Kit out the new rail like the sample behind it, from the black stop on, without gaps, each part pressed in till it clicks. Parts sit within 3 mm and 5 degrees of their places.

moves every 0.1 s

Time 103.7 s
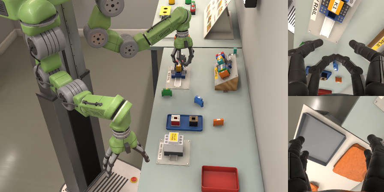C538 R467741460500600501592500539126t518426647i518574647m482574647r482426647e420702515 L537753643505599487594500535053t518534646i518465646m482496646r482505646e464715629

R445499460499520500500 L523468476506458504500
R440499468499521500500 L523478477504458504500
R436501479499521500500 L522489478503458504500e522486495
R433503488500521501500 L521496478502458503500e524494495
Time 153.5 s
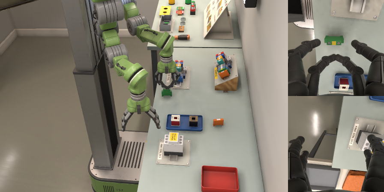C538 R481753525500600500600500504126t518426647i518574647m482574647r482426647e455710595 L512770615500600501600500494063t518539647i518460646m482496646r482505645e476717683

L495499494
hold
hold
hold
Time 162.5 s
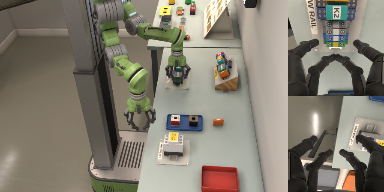C538 R481753525500600500600500504077t518456647i518549649m482513649r482487649e455710595 L527776639501600500599499486071t519543646i518457646m482495646r482504645e474722694

Ri500494498
Rm500498499r500502499
Ri500498499
hold
R499499502
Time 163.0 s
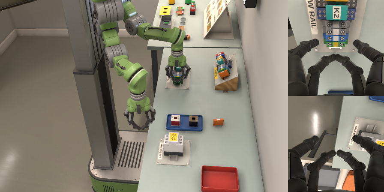C538 R481753525500600500600500504069t518457647i518542646m482508647r482492647e455710595 L527776639501600500599499486071t519543646i518457646m482495646r482504645e474722694

hold
hold
hold
R505499503 L500494502500499500500
R513499505 L501487505500498500500
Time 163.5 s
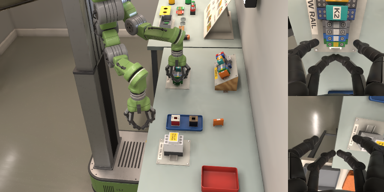C538 R481753526500600500600500504069t518457647i518542646m482508647r482492647e455710595 L527775639501600500599499487071t519543646i518457646m482495646r482504645e474722694

R525499509e502500499 L504477514500495500500e499496504
R536500513 L507471525500491500500
R548499516 L511473539500485500500
R557499519 L515480550500481500500
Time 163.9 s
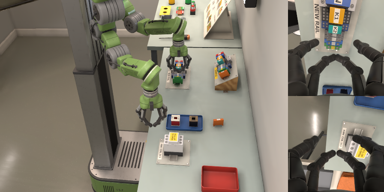C538 R496753530499600500600501504069t518457647i518542646m482508647r482492647e458710594 L530765648501600500600499500070t519543646i518457646m482495646r482504645e472719697

R561499520 L518490558500478501500
R562499520500499499500 L519496562500477501500
R562501520 L519500563501476500500
R562503520 L519500564501475500500
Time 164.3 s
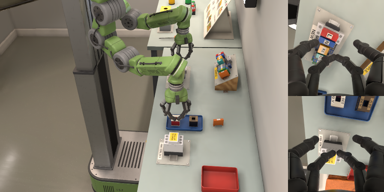C538 R522753538499600500600501505069t518457647i518542646m482508647r482492647e468712589 L538762673500600499595500532070t519543646i518457646m482495646r482504645e468717701

R562509520 L519500565501475500500
R562516520 L518500563501476500500
R562525520499499498500 L516500556501479500500
R560531519 L513500547501483500500
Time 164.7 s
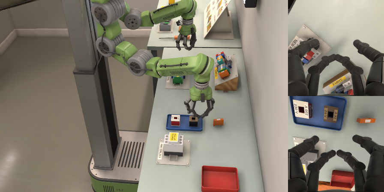C538 R548760546499600500600501506069t518457647i518542646m482508647r482492647e484715585 L546762698500600499579501561070t519543646i518457646m482495646r482504645e471716702

R553531517e534502498 L509500533501488500500
R544526514 L506499522501492499500
R497499500500500499500 L496500502501500500500
hold
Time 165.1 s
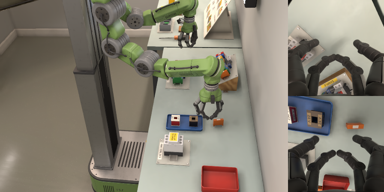C538 R555764549498600500600502506069t518457647i518542646m482508647r482492647e489716585 L548762702500600499576501565070t519543646i518457646m482495646r482504645e472716702

L497501501
L499501501500499500500
hold
R503501501 L499500501
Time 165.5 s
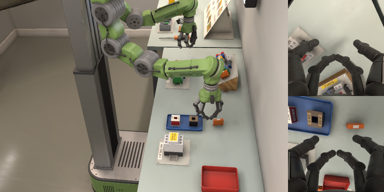C538 R555764549498600500600502506069t518457647i518542646m482508647r482492647e489716584 L547763702500600499576501565070t519543646i518457646m482495646r482504645e472716702

R508504502500500499500
R516510504
R526517506500500499500
R530519508500500498500
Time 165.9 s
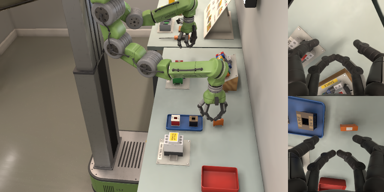C538 R562768550499600500600501506069t518457647i518542646m482508647r482492647e494716584 L547762702500600499576501565070t519543646i518457646m482495646r482504645e472716702

R525515507
R515509504
R506502502
hold
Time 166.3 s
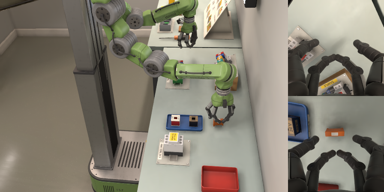C538 R570773552500600500600500506069t518457647i518542646m482508647r482492647e499715583 L547762702500600499576501565070t519543646i518457646m482495646r482504645e472716702

hold
hold
R499504500t500505500i500495500m500496500r500504500
R498509500
